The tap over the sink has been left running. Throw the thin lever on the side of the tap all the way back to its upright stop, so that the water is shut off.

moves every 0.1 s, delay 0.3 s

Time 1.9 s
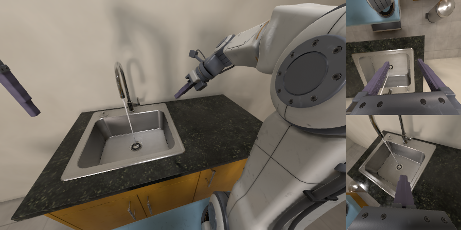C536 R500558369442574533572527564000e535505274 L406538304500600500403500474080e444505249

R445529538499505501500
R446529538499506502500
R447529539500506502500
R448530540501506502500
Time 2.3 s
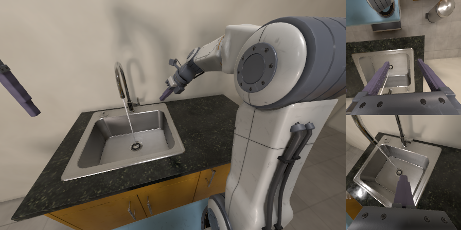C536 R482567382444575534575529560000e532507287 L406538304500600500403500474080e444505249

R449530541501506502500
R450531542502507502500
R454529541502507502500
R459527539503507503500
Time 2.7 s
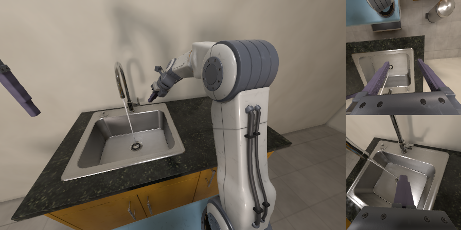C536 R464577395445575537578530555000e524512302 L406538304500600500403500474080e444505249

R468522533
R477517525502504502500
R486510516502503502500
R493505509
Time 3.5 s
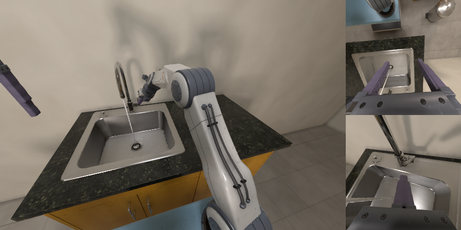C536 R444590413446571545582532548000e510527320 L406538304500600500403500474080e444505249

R499501501
R496504507501500500500
R493508514503500500500
R491509521504500501500
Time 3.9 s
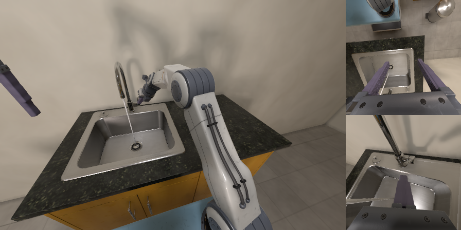C536 R444590413446571546582532548000e510527321 L406538304500600500403500474080e444505249

R490506524505500501500
R491502525505500501500
R493498524505500501500
R494495524505500502500
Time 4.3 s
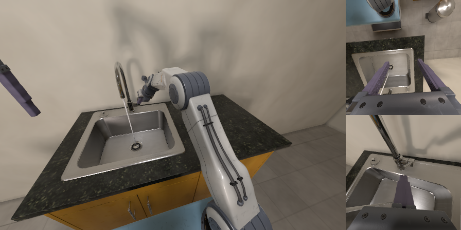C536 R442592417446570547582531549000e509530323 L406538304500600500403500474080e444505249

R494493524505500502500
R494493525505501502500
R494493523505501501500
R495494521504501501500
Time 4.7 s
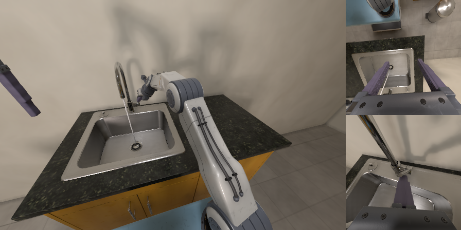C535 R439592426445566551581529551000e506536328 L406538304500600500403500474080e444505249

R495495519504500501500
R496496516
R497497513
R498497509
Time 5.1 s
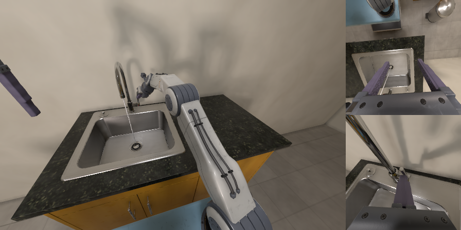C535 R438589432444563554581527552000e505541332 L406538304500600500403500474080e444505249

hold
hold
hold
R499497505
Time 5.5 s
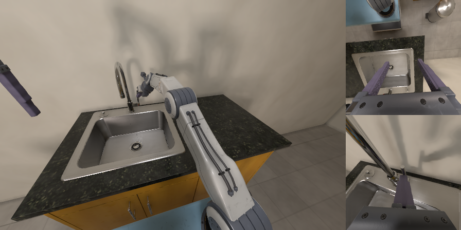C535 R437589435444562554581527553000e504546335 L406538304500600500403500474080e444505249

R502493498500501500500
R507488490499501500500
R515480478496501500500
R522477468494501499500
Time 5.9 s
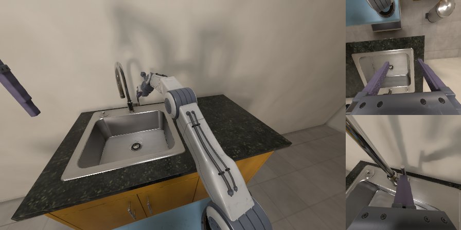C535 R437589435444563554581527553000e504546335 L406538304500600500403500474080e444505249

R529470463492500498500
R535466462491500497540
R539463463492500498500
R541462466493500498540
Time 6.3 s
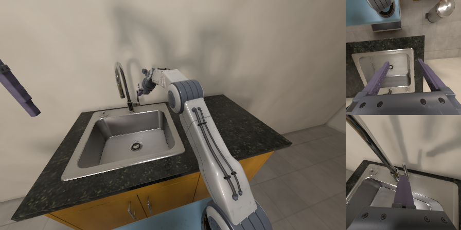C535 R445584427445565552581529550000e510539328 L409539303500600500403500475080e447506248

R539464470496500499537
R535467476498500499533
R528474482
R521480487
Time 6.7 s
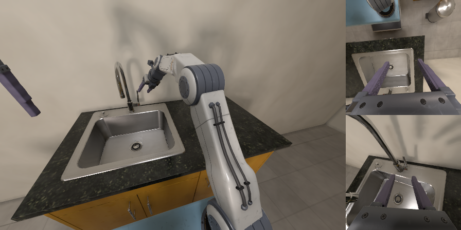C536 R455570416446570546582531548062e515525320 L406538304500600500403500474080e444505249

R513488492
hold
hold
hold
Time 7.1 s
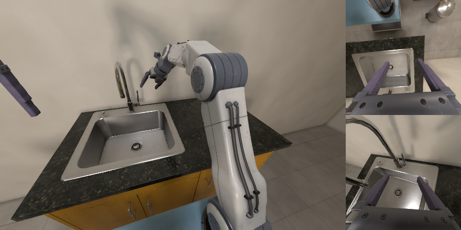C536 R463562410447571546582531547080e521518312 L406538304500600500403500474080e444505249

hold
hold
hold
hold
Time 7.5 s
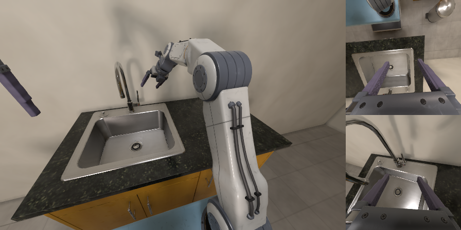C536 R465561409447571546582531547080e522517311 L406538304500600500403500474080e444505249

hold
hold
hold
hold
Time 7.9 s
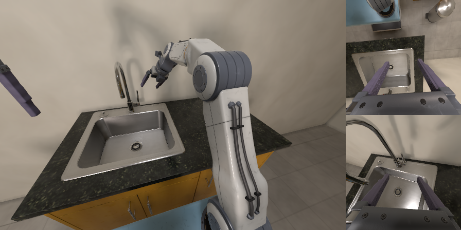C536 R465561409447571546582531547080e522517311 L406538304500600500403500474080e444505249

hold
hold
hold
hold
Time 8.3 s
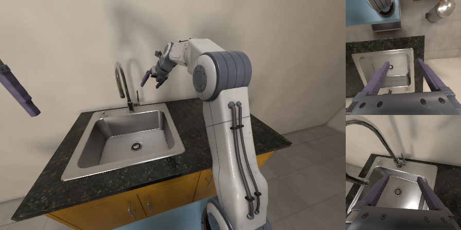C536 R465561409447571546582531547080e522517311 L406538304500600500403500474080e444505249

hold
hold
hold
hold
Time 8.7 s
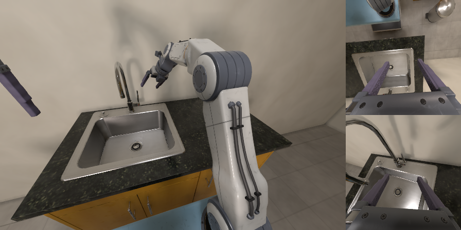C536 R465561409447571546582531547080e522517311 L406538304500600500403500474080e444505249

done
